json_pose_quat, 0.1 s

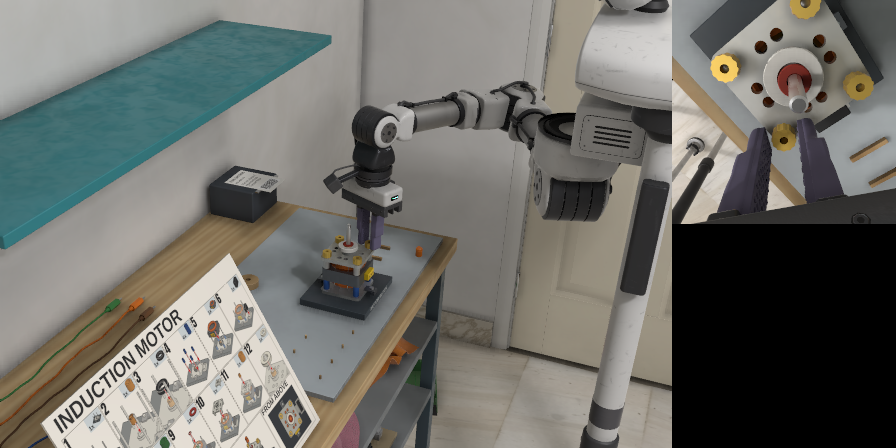R 590 -19 940, 0 1 -100, 91 -42 0, 21. Base. Camera 102 1380 1733, 33 -83 -46, -93 -38 2
{"arm": {"position": [0.590, -0.019, 0.940], "rotation": [0.004, -0.841, -0.540, -0.004], "gripper": 0.021}, "base": [0.000, 0.000, 0.000]}

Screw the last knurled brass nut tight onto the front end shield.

{"arm": {"rotation": [0.000, -0.673, -0.740, -0.002]}}
